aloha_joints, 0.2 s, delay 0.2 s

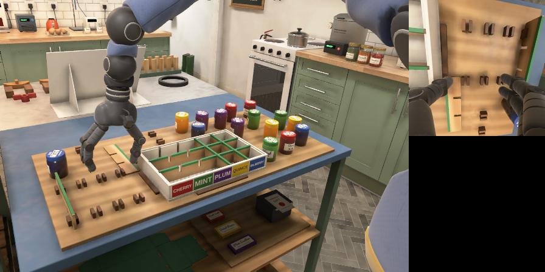R joints -37 115 10 111 -47 8 94, 636 -591 80, 13 8 -99, 84 52 15, 100, tips 0 -63 176, 15 60 178, -15 60 178. Torso joints 710. Base. Camera 424 172 525, -5 -90 -43, -100 3 5
[-0.646, 2.009, 0.178, 1.941, -0.819, 0.132, 1.635, 0.66, 0.000, -0.063, 0.176, 0.015, 0.060, 0.178, -0.015, 0.060, 0.178, 0.710, 0.000, 0.000, 0.000]

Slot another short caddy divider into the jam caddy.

[-0.613, 2.061, 0.136, 1.809, -0.906, 0.266, 1.533, 0.66, 0.000, -0.063, 0.176, 0.015, 0.060, 0.178, -0.015, 0.060, 0.178, 0.710, 0.000, 0.000, 0.000]
